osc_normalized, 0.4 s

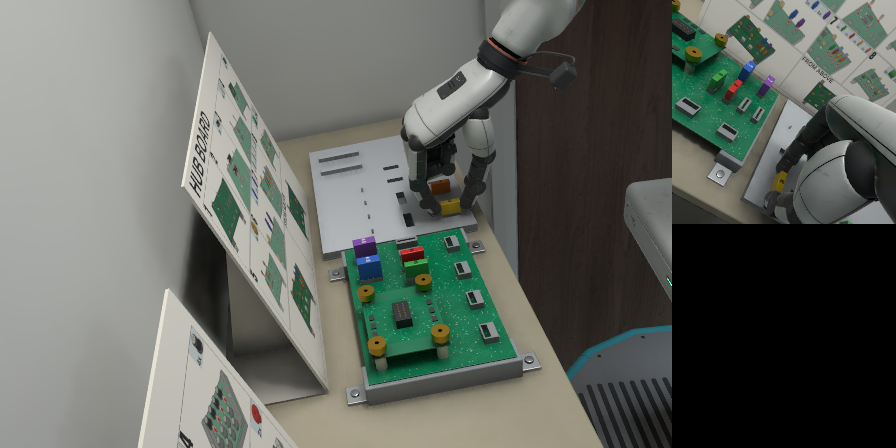R 471 17 27, 2 0 -100, 99 11 2, 11, tips 21 43 176, 22 89 178, 9 62 95, -14 58 85, -30 58 76. Camera 528 809 561, 11 -82 -57, -99 -2 -17

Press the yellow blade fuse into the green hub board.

[-0.003, -0.003, 0.125, 0.000, 0.000, 0.000, 1.00, 0.000, 0.000, 0.000, 0.000, 0.000, 0.000, 0.000, 0.007, -0.025, 0.002, 0.012, -0.024, -0.006, 0.012, -0.017]
